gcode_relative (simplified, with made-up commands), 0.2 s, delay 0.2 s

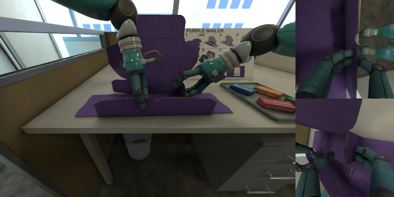R 535 -130 50, 20 69 -70, 32 -72 -62, 51, tips 0 -34 146, 12 34 147, -12 34 147. L 453 15 48, -27 -20 -94, -96 5 26, 0, tips 0 26 145, 12 12 140, -12 12 139. Base. Head 0 32. Camera 190 0 223, 85 0 -53, 0 -100 0

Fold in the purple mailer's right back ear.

T1 G91 G1 X10.5 Y16.3 Z-0.6 A0.4 B-1.9 C-1.2 S49.8
T1 M100 (middle) 0.0 1.0 0.1
